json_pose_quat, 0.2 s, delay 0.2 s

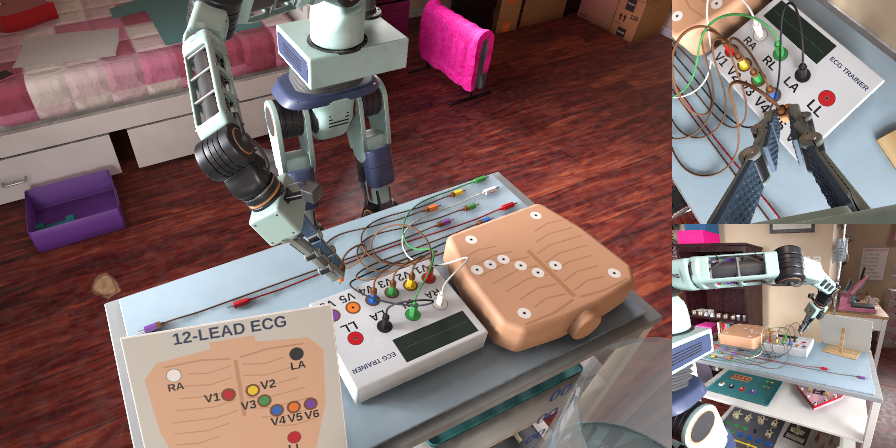R 598 -282 169, 30 48 -83, 87 -49 3, 13. Base. Camera 1157 -542 860, -65 31 -69, 43 90 0
{"arm": {"position": [0.598, -0.282, 0.169], "rotation": [0.137, -0.823, -0.486, -0.261], "gripper": 0.013}, "base": [0.000, 0.000, 0.000]}

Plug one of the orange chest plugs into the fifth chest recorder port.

{"arm": {"position": [0.612, -0.264, 0.119], "rotation": [0.161, -0.820, -0.475, -0.276], "gripper": 0.000}}
